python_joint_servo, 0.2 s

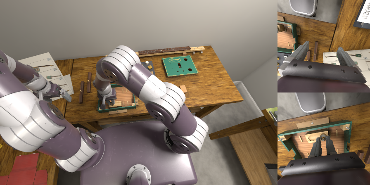R joints -48 46 10 96 0 28 48, 345 126 66, 0 -1 -100, 0 100 -1, 20. L joints 34 21 9 118 0 33 -34, 339 382 179, -1 0 -100, 0 100 0, 94. Torso joints 791. Base. Camera 6 -6 778, 47 -7 -88, -14 -99 0
right.servo_j([-0.835, 0.808, 0.179, 1.668, -0.006, 0.490, 0.838])
right.gripper.move(0.020)
left.servo_j([0.602, 0.364, 0.156, 2.057, -0.007, 0.572, -0.597])
left.gripper.move(0.094)
torso.move(0.791)
base.move(0.000, 0.000, 0.000)

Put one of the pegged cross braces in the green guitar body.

right.servo_j([-0.833, 0.757, 0.169, 1.694, -0.006, 0.524, 0.836])
left.servo_j([0.600, 0.362, 0.157, 2.059, -0.006, 0.572, -0.604])
left.gripper.move(0.054)
